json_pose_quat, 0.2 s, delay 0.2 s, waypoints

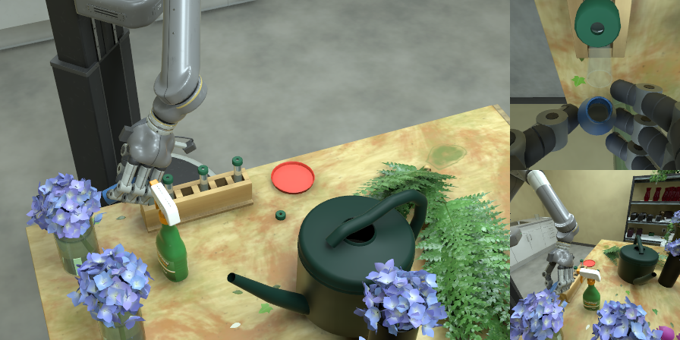R 355 -528 127, -38 -32 -87, 64 -77 0, 29, tips 0 -26 176, 30 23 178, 0 26 179, -30 23 178. Camera 1114 -1486 1378, -30 64 -71, 91 42 0
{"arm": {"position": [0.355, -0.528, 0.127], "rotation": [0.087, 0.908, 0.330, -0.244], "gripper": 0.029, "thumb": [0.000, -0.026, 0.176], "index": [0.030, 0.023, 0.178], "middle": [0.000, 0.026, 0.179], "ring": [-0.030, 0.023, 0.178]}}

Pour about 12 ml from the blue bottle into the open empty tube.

{"arm": {"position": [0.356, -0.527, 0.131], "rotation": [0.122, 0.879, 0.318, -0.333], "gripper": 0.014, "thumb": [0.000, -0.025, 0.176], "middle": [0.000, 0.022, 0.177], "ring": [-0.030, 0.024, 0.178]}}
